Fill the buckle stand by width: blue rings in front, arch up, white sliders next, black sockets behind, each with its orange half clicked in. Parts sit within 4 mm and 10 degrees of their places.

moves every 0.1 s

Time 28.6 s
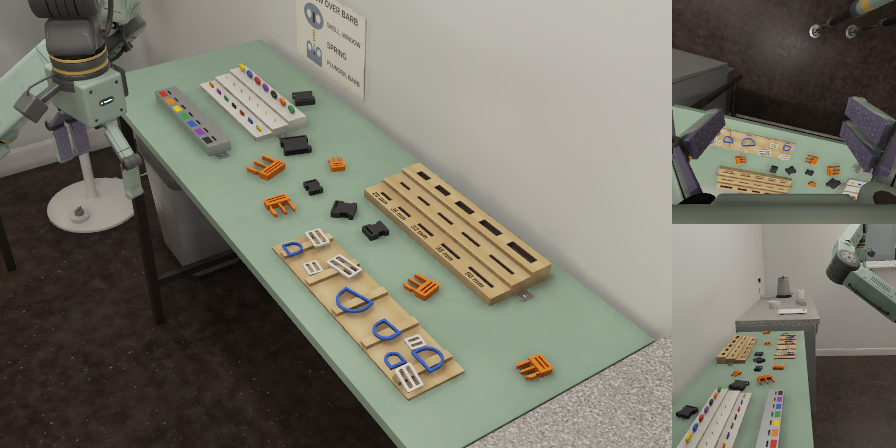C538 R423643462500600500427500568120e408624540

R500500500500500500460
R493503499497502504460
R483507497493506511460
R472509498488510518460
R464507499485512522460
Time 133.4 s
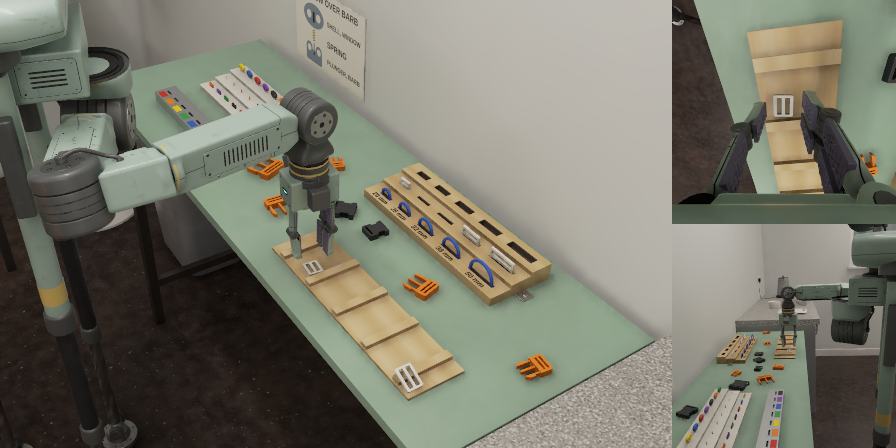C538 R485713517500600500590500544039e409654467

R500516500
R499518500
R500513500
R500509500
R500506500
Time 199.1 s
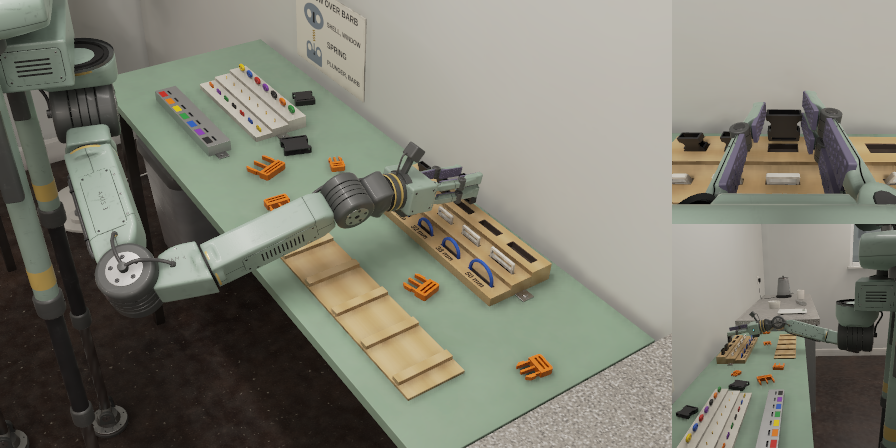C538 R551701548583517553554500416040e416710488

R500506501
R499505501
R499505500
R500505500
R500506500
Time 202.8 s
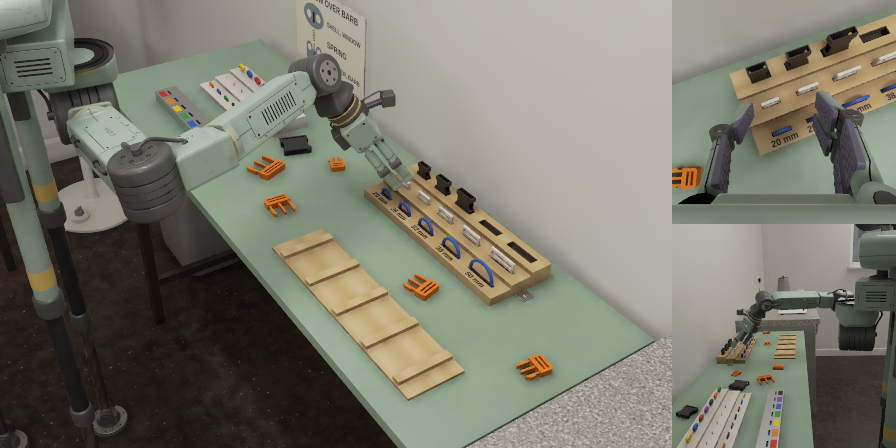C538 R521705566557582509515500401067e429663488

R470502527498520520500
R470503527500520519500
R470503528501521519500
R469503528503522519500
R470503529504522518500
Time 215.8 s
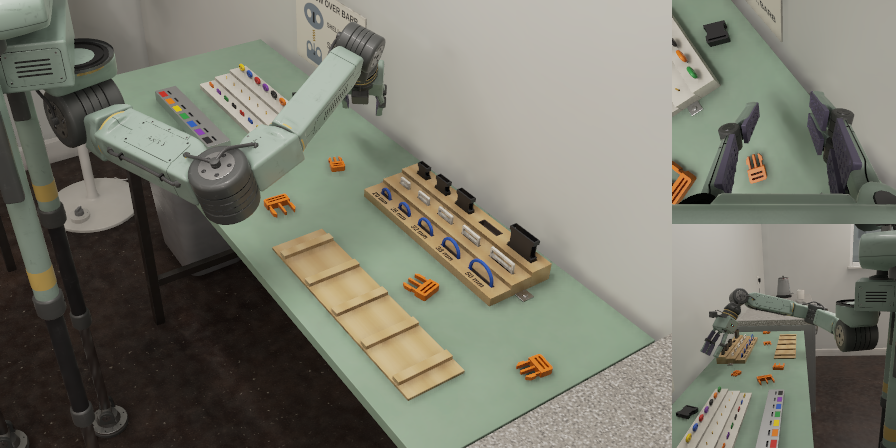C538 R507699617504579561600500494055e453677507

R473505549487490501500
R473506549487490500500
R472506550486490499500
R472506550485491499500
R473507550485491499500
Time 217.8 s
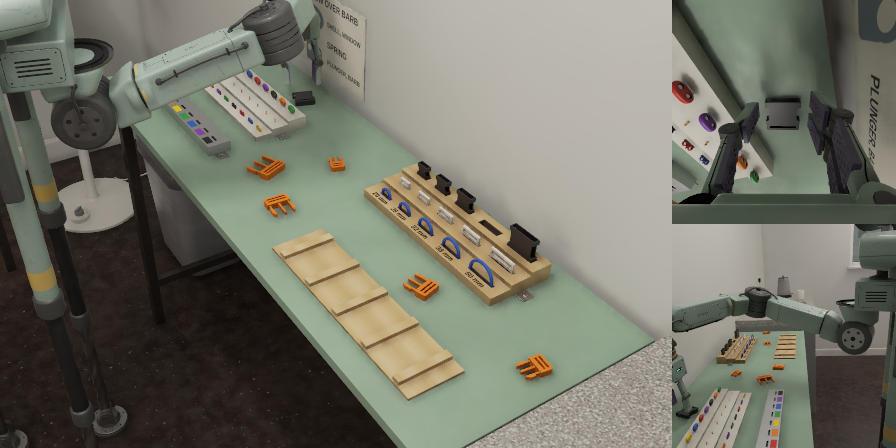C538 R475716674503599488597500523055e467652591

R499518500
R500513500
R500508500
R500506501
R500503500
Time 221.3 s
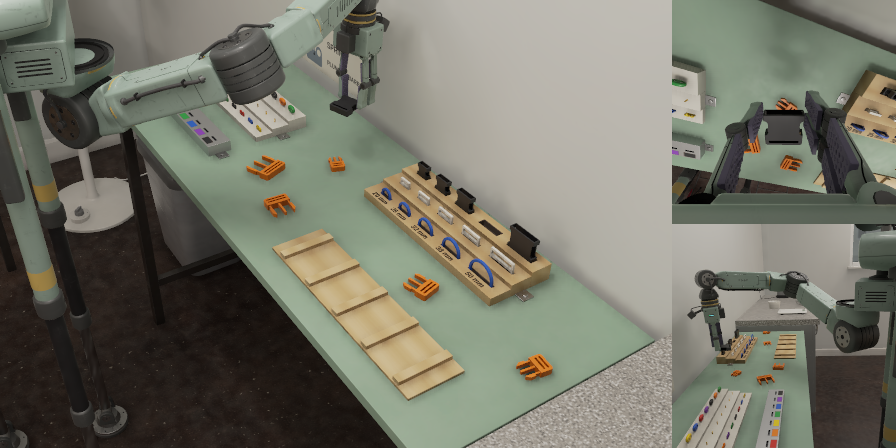C538 R506691608498600498575500433046e460641533

R532496454510512490500
R533496456510512489500
R535497455510511487500
R536497455511511485500
R535498456511509484500
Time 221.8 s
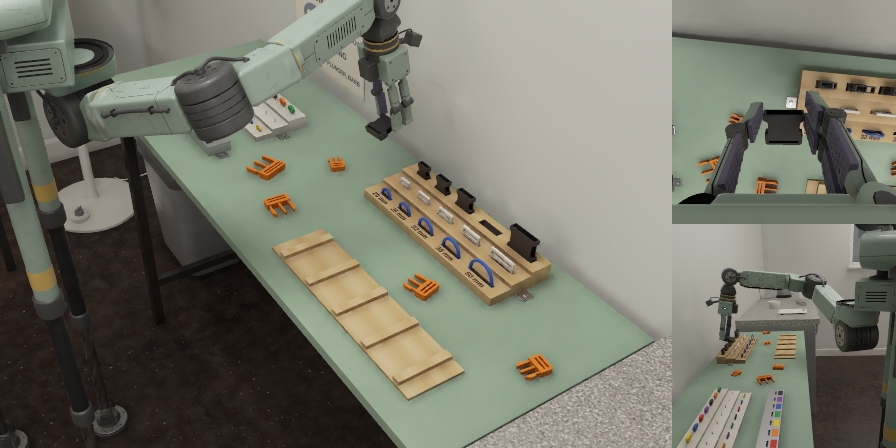C538 R523689585519597514559500420046e450645512

R537499456511507483500
R536500457511504482500
R535501456512502481500
R534501454513501480500
R533502455513500479500
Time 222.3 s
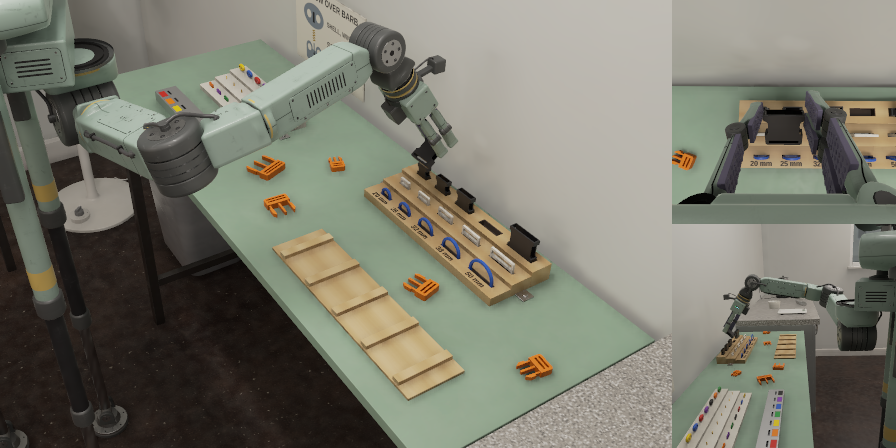C538 R542689563549581532554500416046e438659495

R531504455513500478500
R529505456514500477500
R526507460515500477500
R522509465514500477500
R518511471513501479500
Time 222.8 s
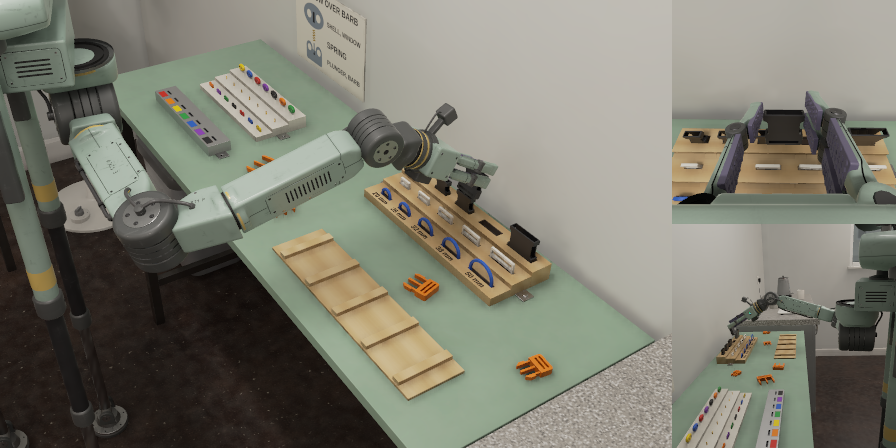C538 R556692542574547548554500416046e427688487

R514511477512501481500
R510512483510500484500
R507513489508500486500
R504511495507500489500
R502510498505500492500
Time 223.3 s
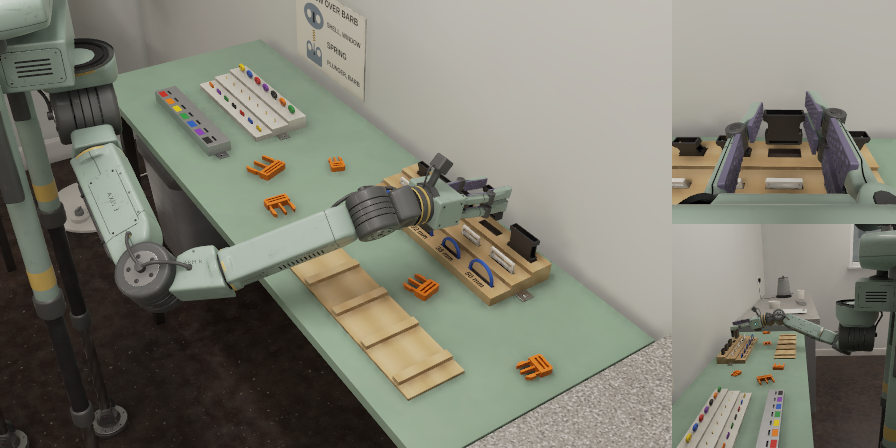C538 R561698534583517553554500416046e423713493

R501505499503500496500
hold
R500500500
hold
hold
hold
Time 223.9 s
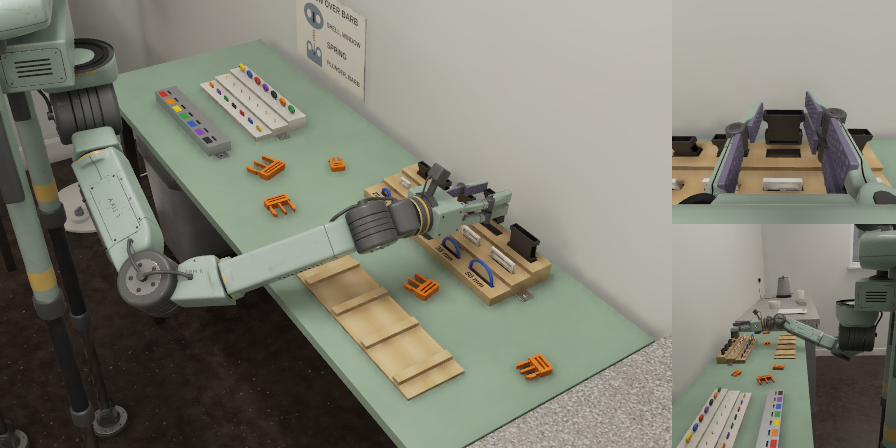C538 R561700533584512554554500416046e423717495

R500501500
R500503500
R500505500
R500506500
R500505500
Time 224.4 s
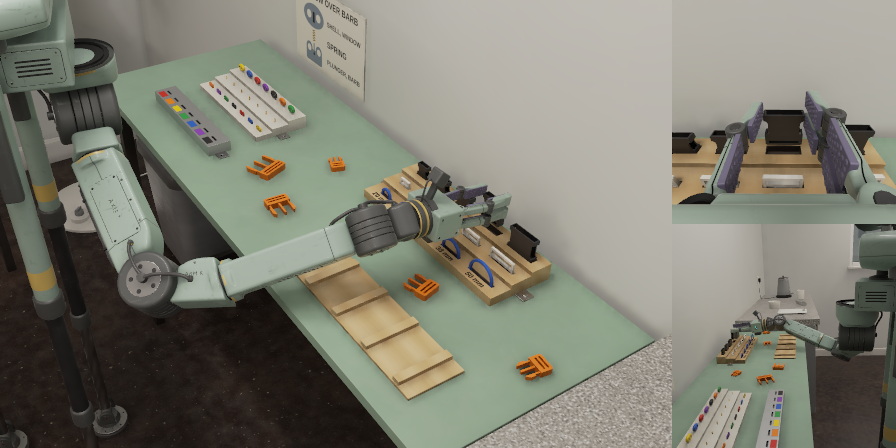C538 R561701533584512554554500416046e423718495

R500505500
R499505500499500499500
R499506500
R500506500
R500506500
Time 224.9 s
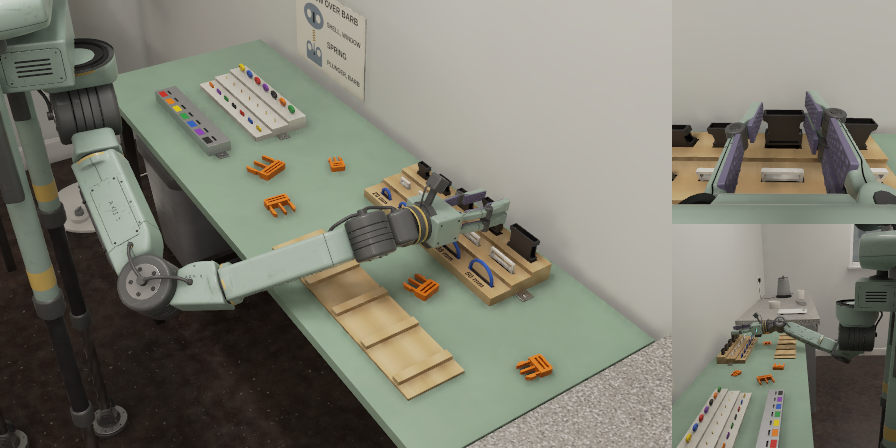C538 R561704533584512553554499416046e422720496

R500505501
R500503500
R500502500
R500503500
R500504500
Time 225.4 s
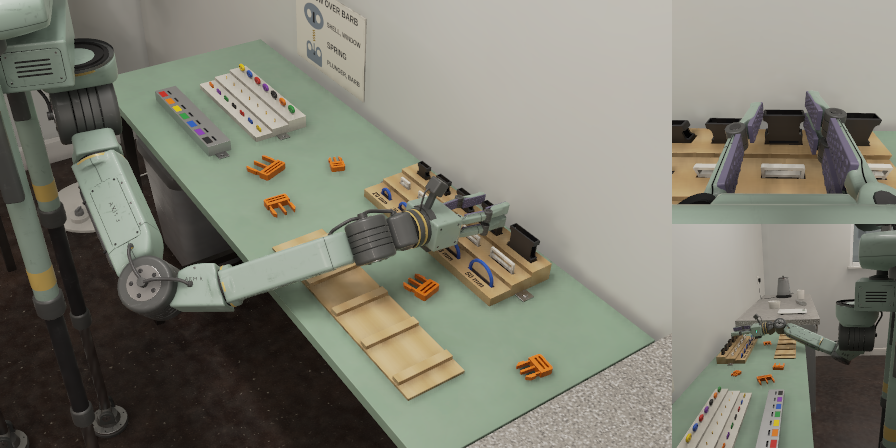C538 R561706533584512553554499416046e422721497

R500504500
R500505500
R500505500
R500504500
R500502500
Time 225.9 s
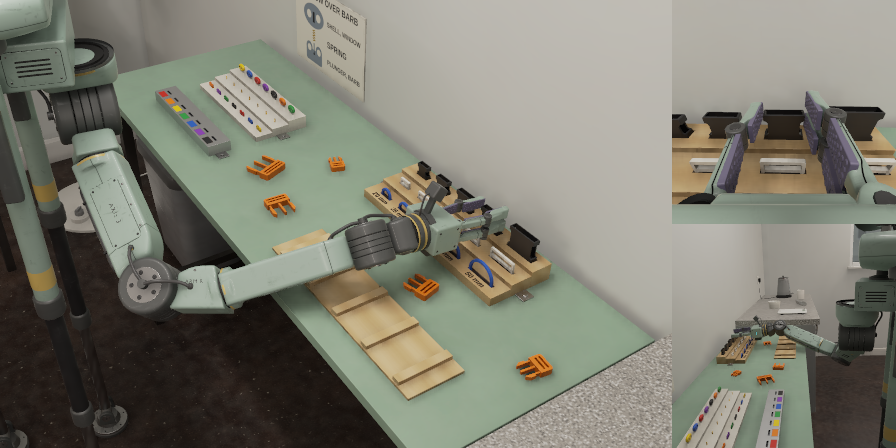C538 R561708533584512553554499416046e422722497

hold
hold
hold
R500500500500500500510
hold
hold
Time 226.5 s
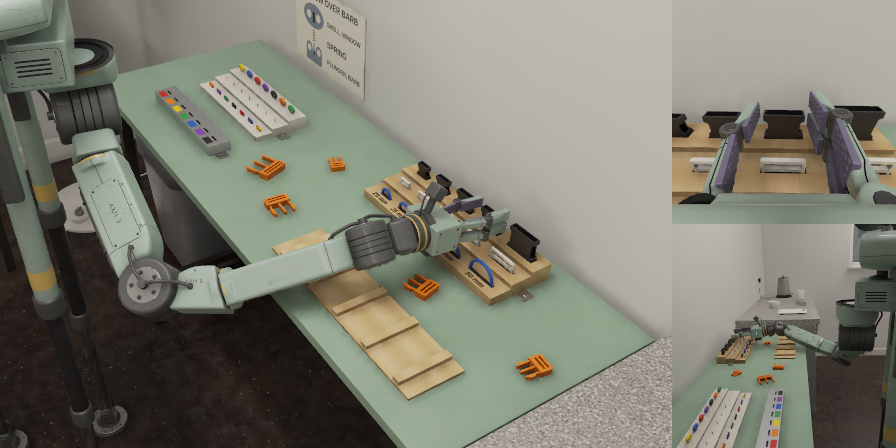C538 R561708533584512553554499416056e422722497

hold
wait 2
R494496496500500501500
R488492493499500502500
R485490495495500508500
R486493503491500514484
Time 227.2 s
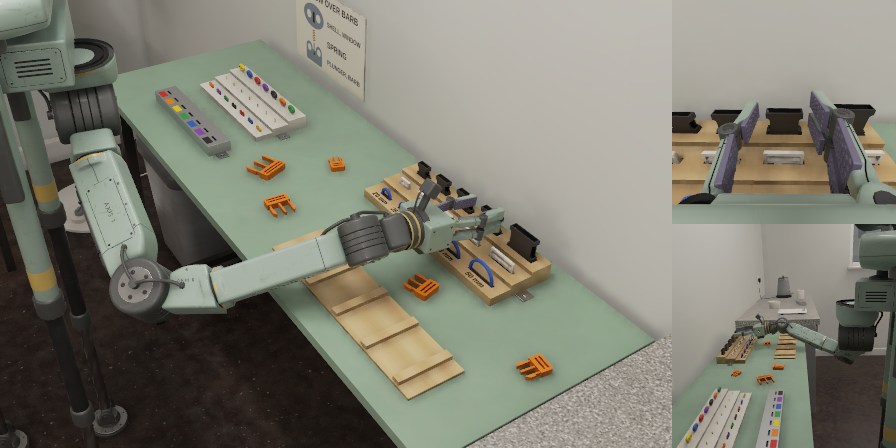C538 R557706532583517553554500416056e419719494

R484495511488500519500
R480498516487501521500
R477498519487506522500
R478500519489512521500
R478501520491516520500
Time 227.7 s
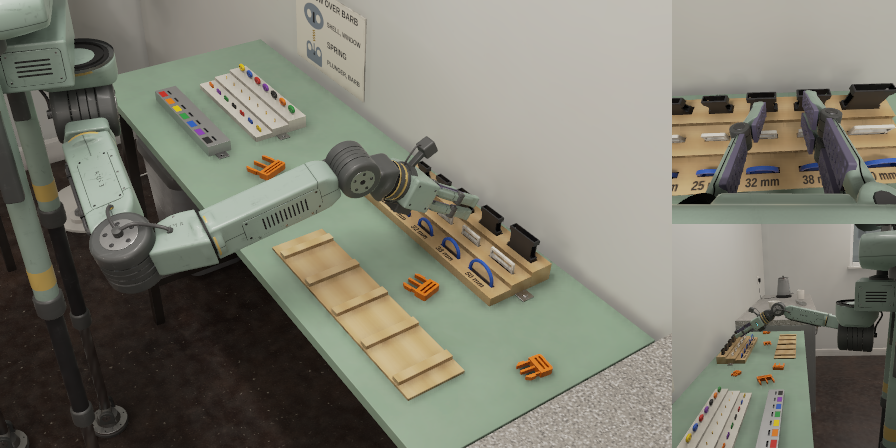C538 R547705539574555539547499412040e419689483

R478501521493518519500
R478501522494519518500
R477501524495519519500
R477502524497519519500
R477502525498519519500
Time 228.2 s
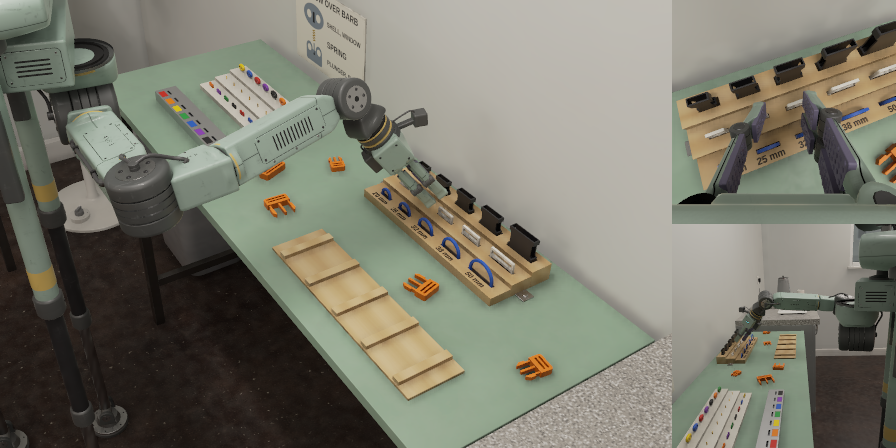C538 R535705550560579510516500401040e429666488

R476502526499520519500
R476502525500520518500
R476502526502520518500
R476503526503520518500
R476503526504521518500
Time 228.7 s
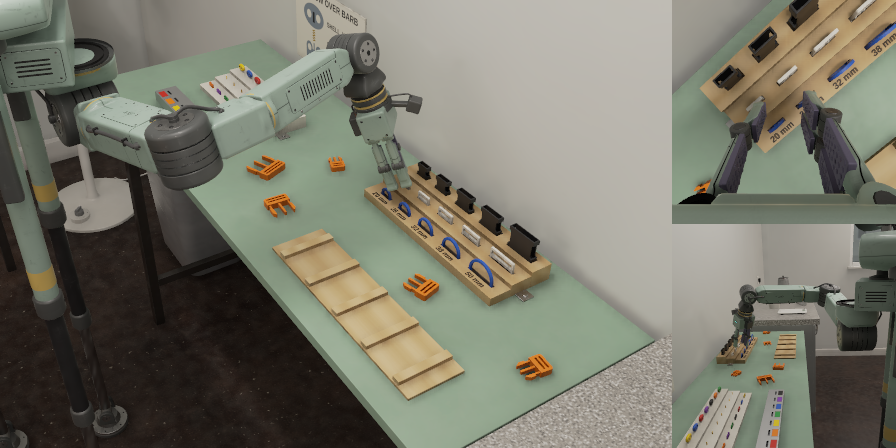C538 R523706563533594494481500402040e442655500

R477503525505521517500e522499521
R477503526506521516500
R478504526507522515500
R478504525508522514500
R478504524509522513500
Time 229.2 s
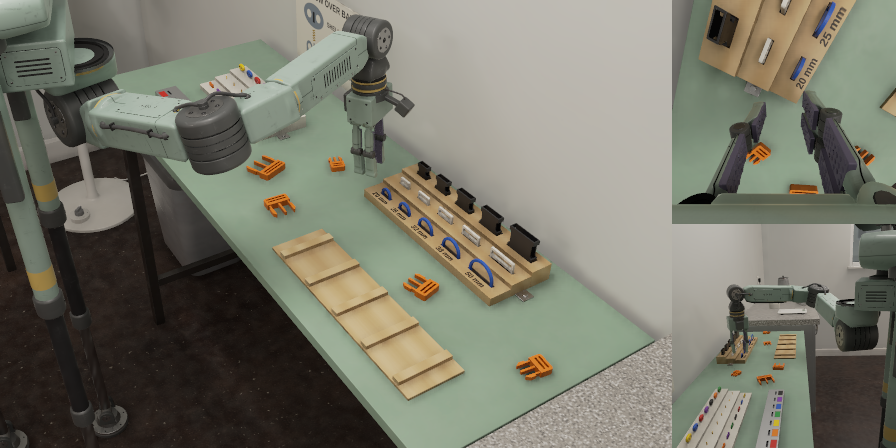C538 R511708576504600497446500416040e451656509

R479504523509522511500
R481504523509522510500
R482504522508524507500
R483505521507525505500
R484506517504524502500
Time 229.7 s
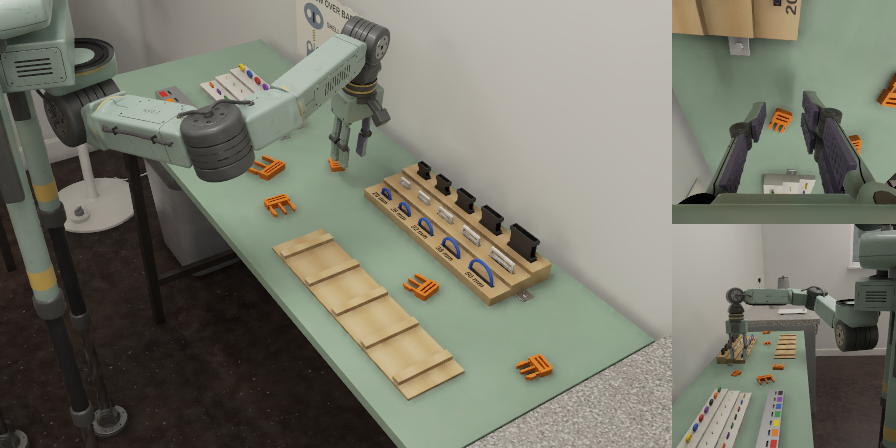C538 R502710587491599513417500445040e451659508

R487506514502522501500
R491506510500519500500
R495505506500516500500
R497504504500512500500
R499503502500509500500
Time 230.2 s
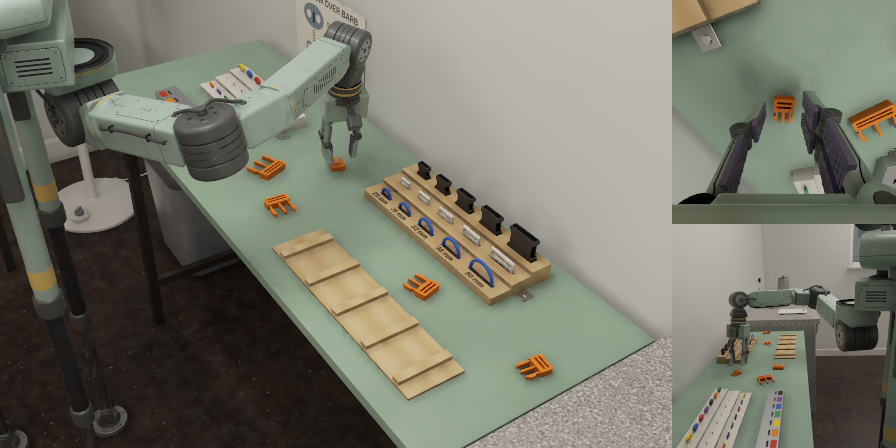C538 R497713592495599516404500472040e450657507

R499502501500505500500
hold
hold
hold
R500508500e501508499
R500515499
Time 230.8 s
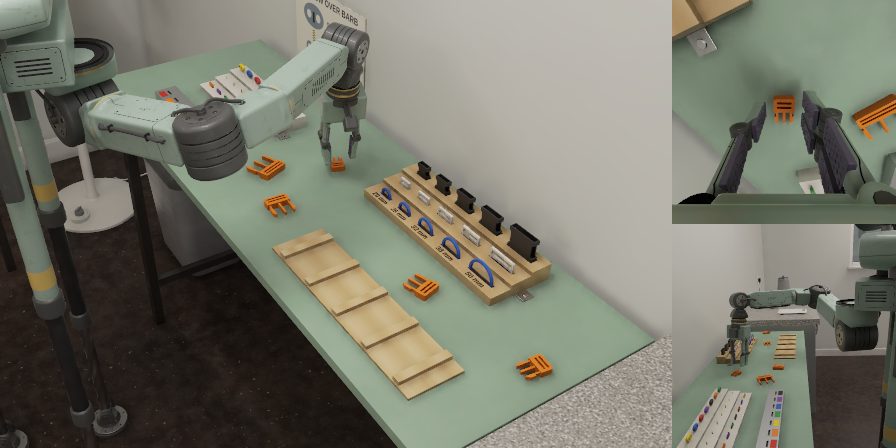C538 R497714592497599517402500478040e449658506

R500517499
R500513500
R499509500
R500506500
hold
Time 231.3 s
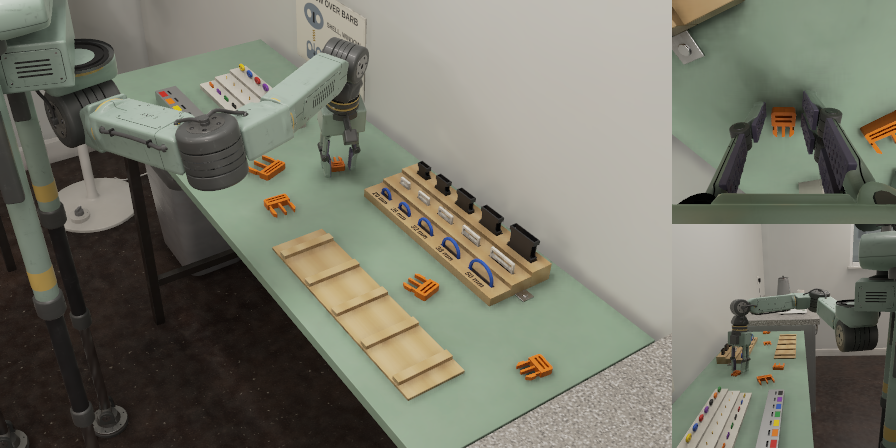C538 R497721592496599517402500478040e450661506

R500501500
hold
R500500500500501500480
hold
hold
hold
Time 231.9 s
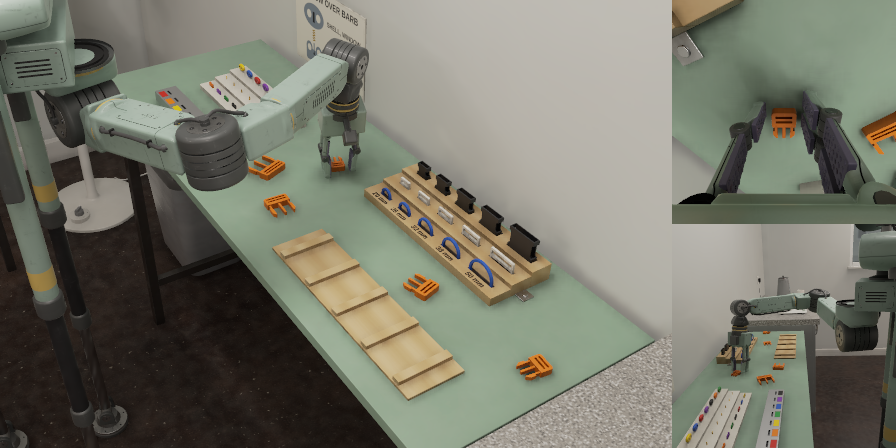C538 R497721592497599517402500479040e450661506

hold
hold
hold
hold
hold
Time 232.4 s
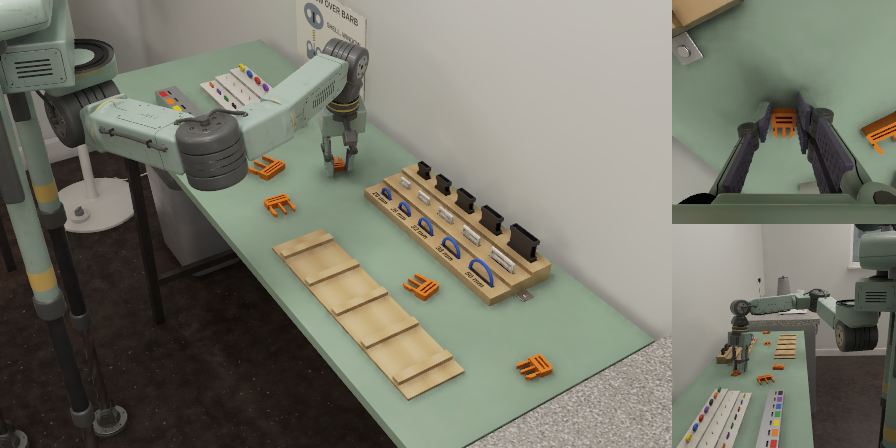C538 R497721592497599517402500479028e450661506

hold
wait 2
R500493500500498500500
R500487500500495500500
R501485499500489500500
R503488498500483501500
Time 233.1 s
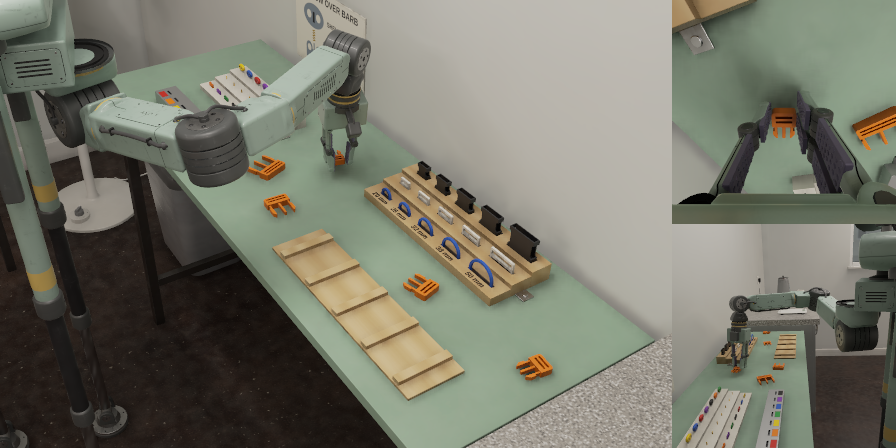C538 R497716592495599516405500468028e450660506

R506489497500478501500
R508489496500476500500
R509488495498475498500
R511489493494475495500
R512490493492477493500
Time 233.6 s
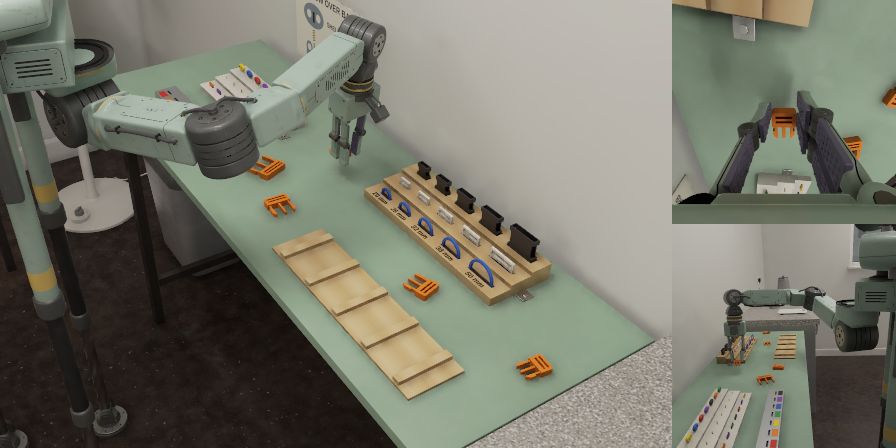C538 R502711589493599508427500432028e453659510

R513491493491478491500
R514491493491478489500
R514492492491478488500
R514492493492478487500
R514492492493479486500
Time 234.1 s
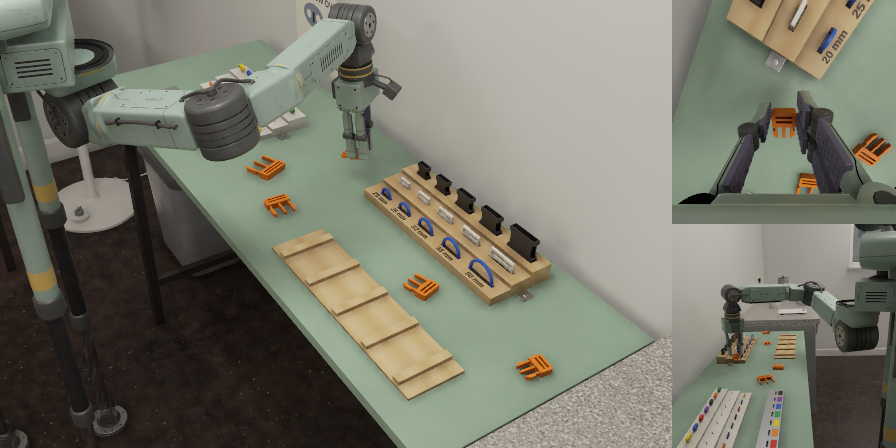C538 R509706585512599494458500409028e453653513

R515492492495479485500
R515492492496479485500e489501486
R515492493497480484500
R516493493497480483500
R515493493498480483500
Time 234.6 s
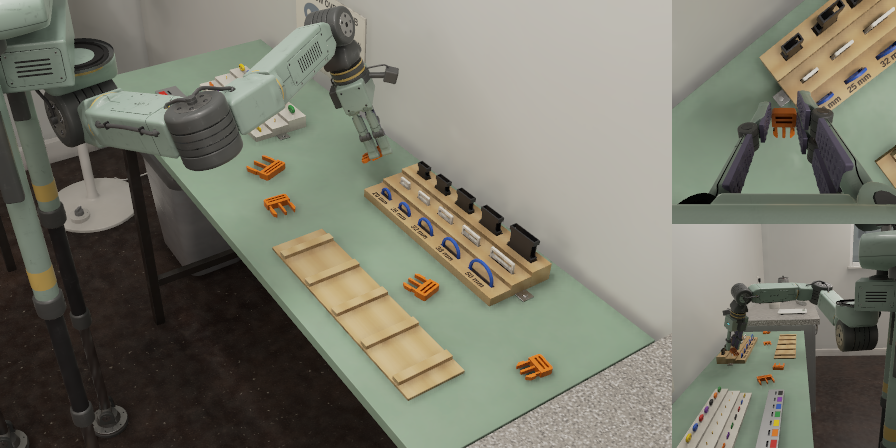C538 R517702582541591497493500400028e447652506

R515493494500480483500
R515493494501481483500
R515493494503481482500
R515494494504481482500
R515495493505481482500
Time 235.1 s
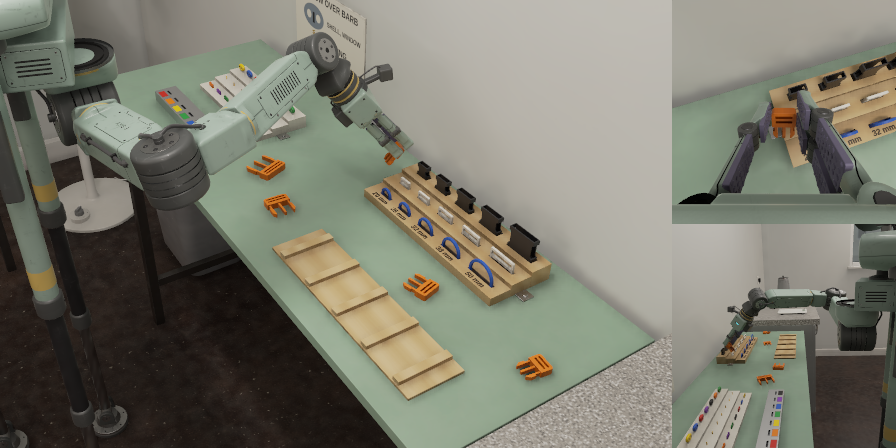C538 R524699579565574519528500404028e436661494

R514495494506482482500
R513495494508483482500
R513496495509484482500
R513496495510487482500
R512497495511492481500
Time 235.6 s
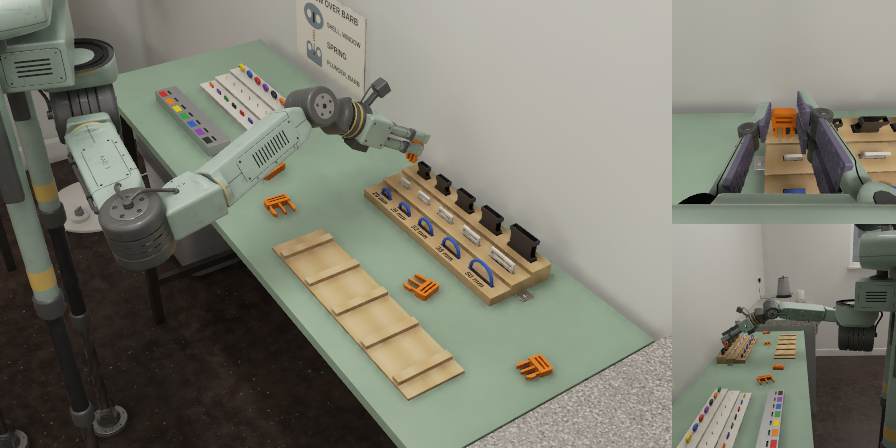C538 R531696576575546547553500415028e423681485

R510498494511497482500
R507501496510500484500
R505502498508500486500
R503503499506500490500
R501502499505500493500
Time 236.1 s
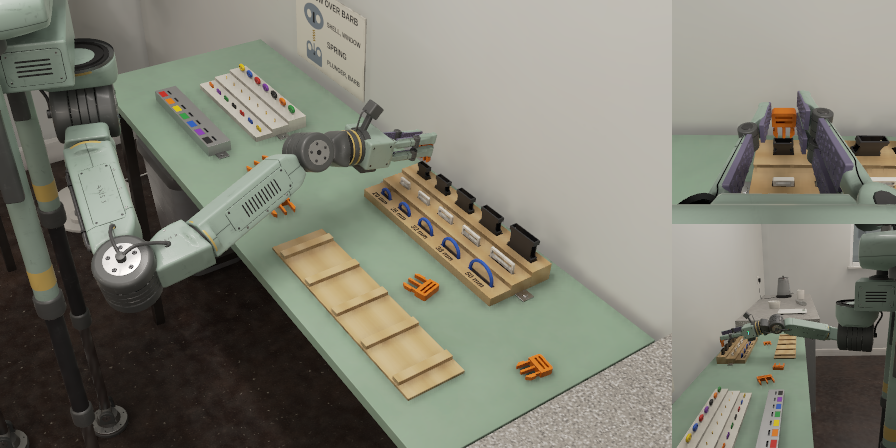C538 R534697574583520553554500416028e416704486

hold
R500501500
R500500501500500500500
hold
hold
R500502500
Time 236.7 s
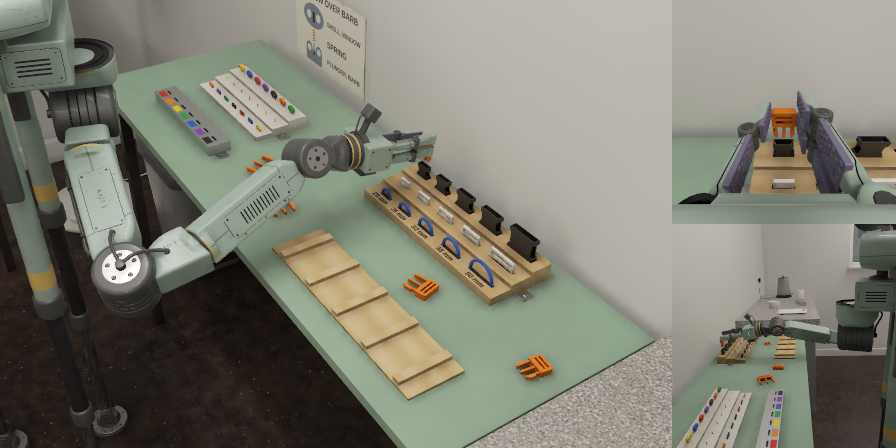C538 R534697574583517553554500416028e415708487

R500504501499500500500
R500506501
R500506501
R500505500
R500503499e498500499
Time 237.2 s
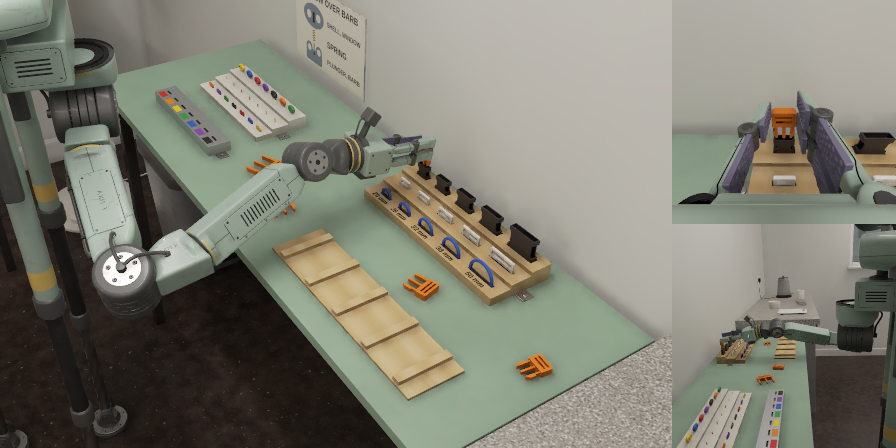C538 R534700575583518553554499416028e415710487

R500502500e499499499
R500503500
R500504500
R500505500
R500505500
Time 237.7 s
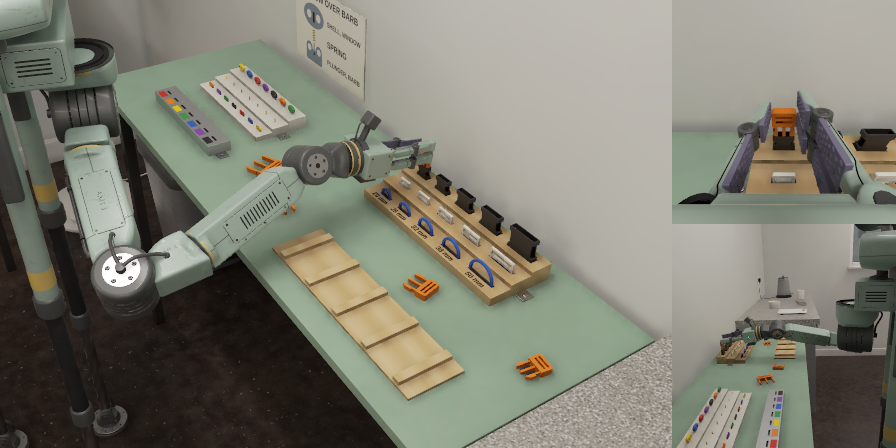C538 R534701575583518553554499416028e414710487

R500506500
R500506500
R500505500
R500505500
R500505500
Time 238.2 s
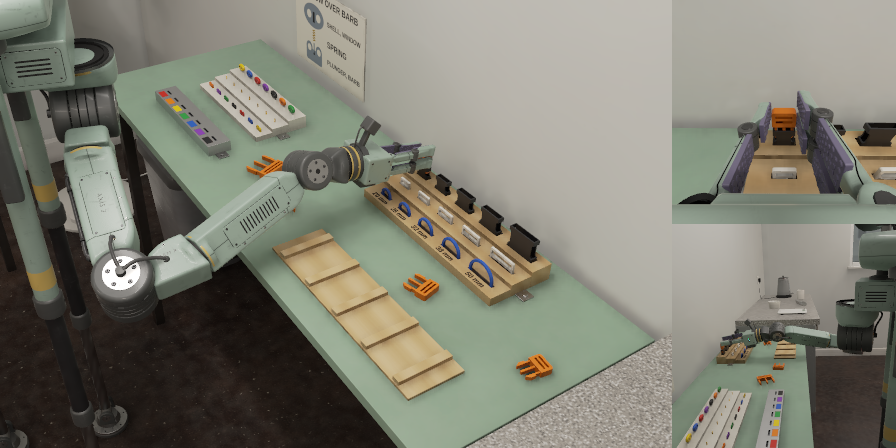C538 R534704575583518553554499416028e413712488

R500505500
R500505500
hold
hold
hold
R500501500
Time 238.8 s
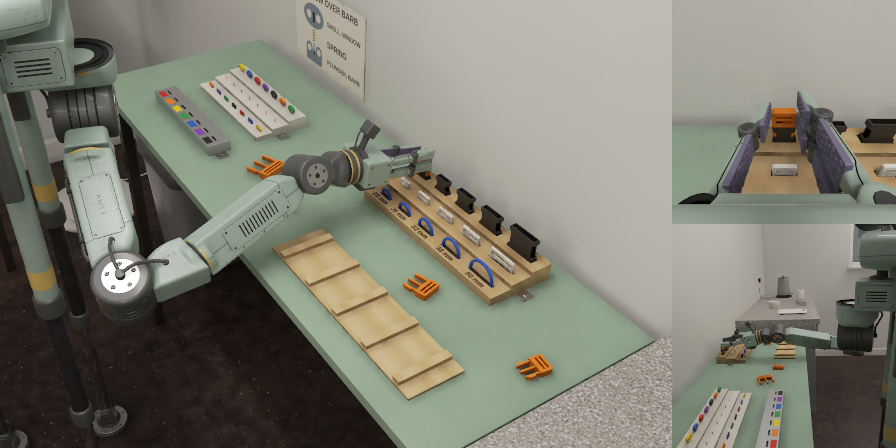C538 R534705575583517553554500416028e413714488

R500500500500500501510
hold
hold
hold
hold
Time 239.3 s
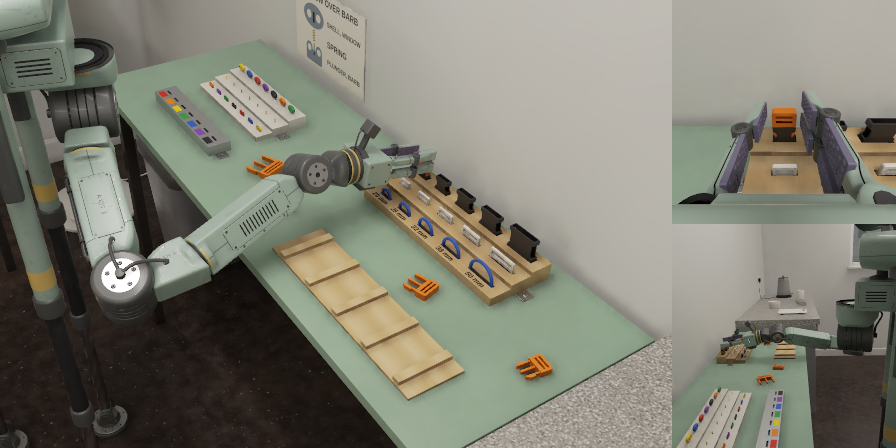C538 R534705575583518553554500416038e413713488

hold
R494496496
R489492492498500502500e491485490
R489490488495501507500e496463484
R494491487491502514507e505442482
R499494480489502519500
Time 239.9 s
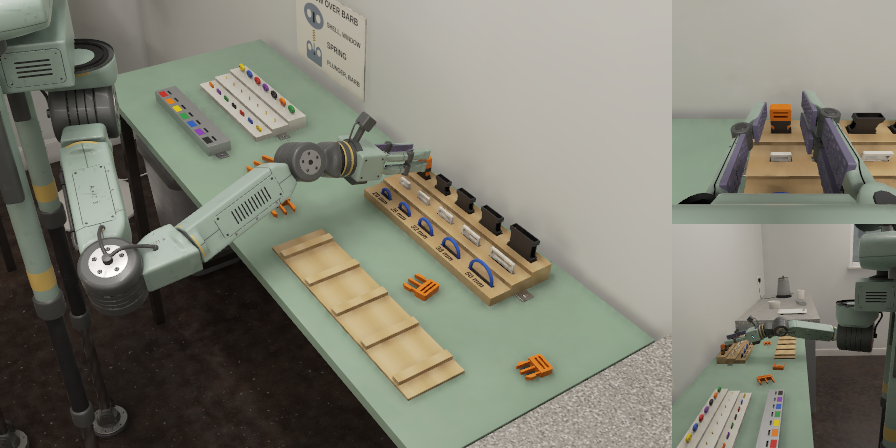C538 R530702570582529550552499415039e412701483

R502496474487502522500
R504498468487502522500
R505499465487502523500
R506501463487502523500
R507502462487502523500
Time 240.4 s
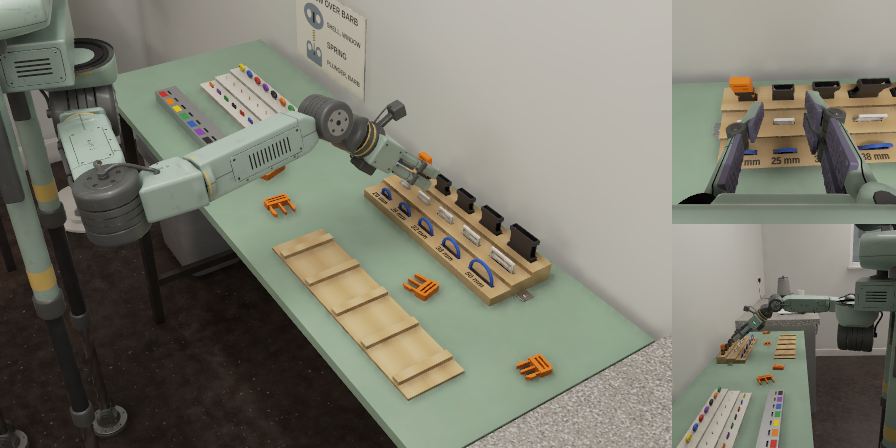C538 R532701554564568536549500413045e418667483

R509503460487502524500
R509504459488503524500
R508505461488503523500
R508506461487503523500
R508507463487502523500
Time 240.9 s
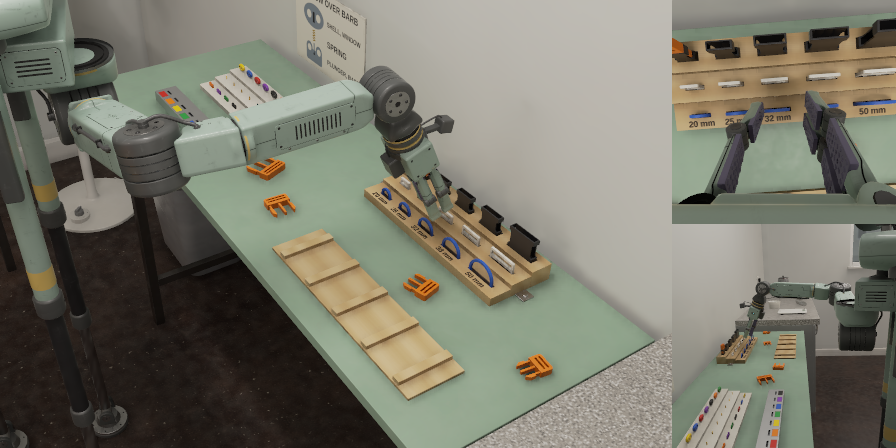C538 R537703534532593517546500411045e433654493

R508508465488502523500
R506508469489502522500
R504509476489502520500
R503509483490502517500
R502509488492502514500
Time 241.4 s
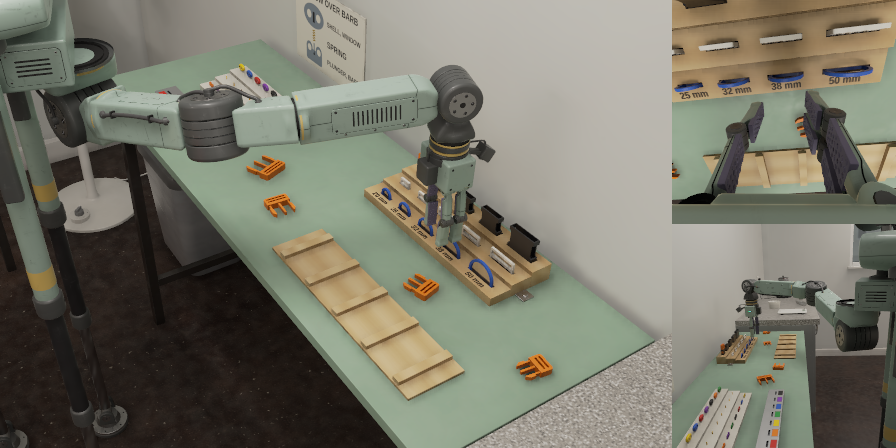C538 R539706520496600499544501410045e452653512

R501508492494502511500
R500506496495501507500
R500504499497500504500
hold
hold
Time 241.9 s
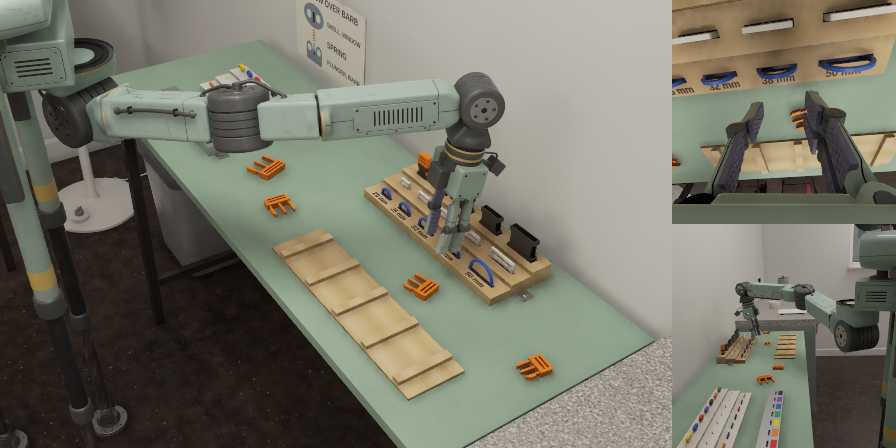C538 R540709518484598493542500409045e459655521

hold
hold
B501497500
B503492500
B505485500
B507479500
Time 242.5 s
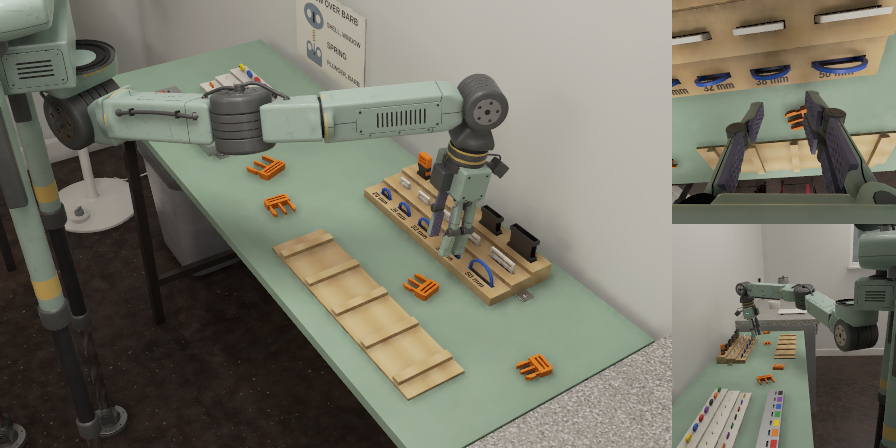C538 R541709516484598493542500409045e461655518

B508473500
B510469499
B511464499
B512461499
B513458500
